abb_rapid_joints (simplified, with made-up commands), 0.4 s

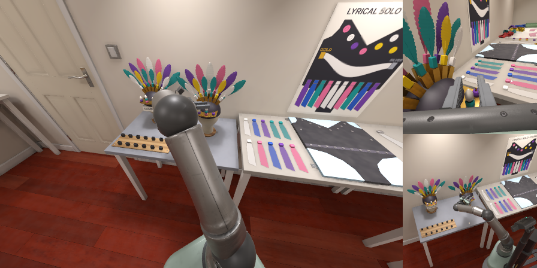R joints -14 32 -18 89 -73 86 119, 572 -205 272, -11 -98 -13, -99 11 -1, 24. Torso joints 331. Base. Head -27 40. Camera 8 111 612, 68 -35 -64, -45 -89 0
MoveAbsJ [-13.9,31.7,-17.6,89.3,-72.7,86.2,119.4], v10, fine, tool0;
g_MoveTo 24.2;
Set_torso [330.8];
Set_base [0.0,0.0,0.0];
Set_head [-27.0,40.0];

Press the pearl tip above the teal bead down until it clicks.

MoveAbsJ [-13.4,30.5,-17.3,88.6,-71.4,85.7,117.4], v20, fine, tool0;
Set_base [-0.1,0.0,0.0];
